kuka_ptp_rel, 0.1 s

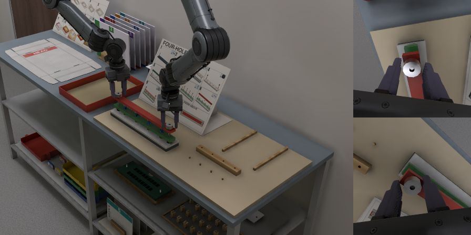R joints -26 54 -61 112 3 -54 23, 35 -239 127, 0 0 -100, -75 66 0, 39. L joints -19 33 -75 106 27 -67 -57, 30 90 128, 0 -1 -100, 94 -33 0, 39. Torso joints 735. Base. Camera -1023 -1422 1145, 58 62 -53, 74 -67 2

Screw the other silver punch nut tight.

R: PTP_REL {A1 2.67, A2 0.64, A3 -3.22, A4 -0.01, A5 0.03, A6 -0.09, A7 -9.34}
L: PTP_REL {A1 -2.54, A2 -1.68, A3 2.59, A4 -0.35, A5 3.31, A6 0.59, A7 5.43}
